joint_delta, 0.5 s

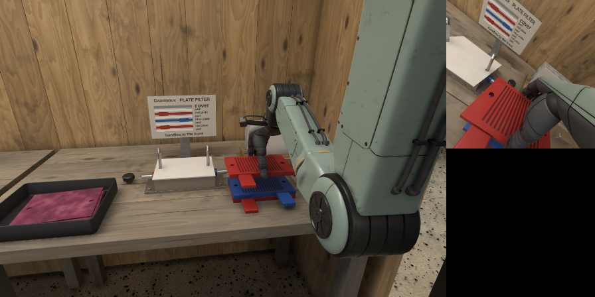R joints 66 -3 113 2 -73 -3, 300 -424 926, 1 -1 -100, 46 -89 2, 115, tips 19 -13 147, 27 121 150, 5 122 150, -16 122 145. Torso joints 763. Base. Camera 158 280 1261, 32 -87 -37, -94 -35 0

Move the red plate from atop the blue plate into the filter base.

R339578537401376641486t500542505i500476503m500489500r500495501 B500500500
